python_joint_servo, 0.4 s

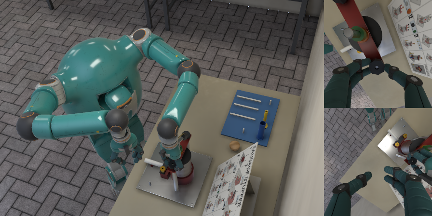R joints 126 59 -89 85 118 -96 -22, 491 -153 351, -1 0 -100, 26 96 0, 27, tips 0 -22 145, 12 22 147, -12 21 147. L joints 109 28 -74 64 -83 94 62, 542 -6 222, 1 0 -100, 100 4 1, 26, tips 0 21 145, 12 -24 146, -12 -22 146. Torso joints 467. Base. Camera 1176 -390 1463, -55 32 -77, 60 79 -10
right.servo_j([2.199, 1.022, -1.546, 1.476, 2.068, -1.677, -0.391])
right.gripper.move(0.027)
right.move_thumb(0.000, -0.022, 0.145)
right.move_index(0.012, 0.022, 0.147)
right.move_middle(-0.012, 0.021, 0.147)
left.servo_j([1.895, 0.491, -1.291, 1.120, -1.448, 1.639, 1.077])
left.gripper.move(0.026)
left.move_thumb(0.000, 0.021, 0.145)
left.move_index(0.012, -0.024, 0.146)
left.move_middle(-0.012, -0.022, 0.146)
torso.move(0.467)
base.move(0.000, 0.000, 0.000)

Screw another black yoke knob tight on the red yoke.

right.servo_j([2.199, 1.021, -1.546, 1.475, 2.068, -1.677, -0.391])
right.move_thumb(0.000, -0.023, 0.145)
right.move_index(0.012, 0.021, 0.147)
right.move_middle(-0.012, 0.022, 0.147)
left.servo_j([1.882, 0.485, -1.263, 1.121, -1.472, 1.653, 0.120])
left.gripper.move(0.012)
left.move_thumb(0.000, 0.010, 0.141)
left.move_index(0.012, -0.016, 0.144)
left.move_middle(-0.012, -0.014, 0.144)
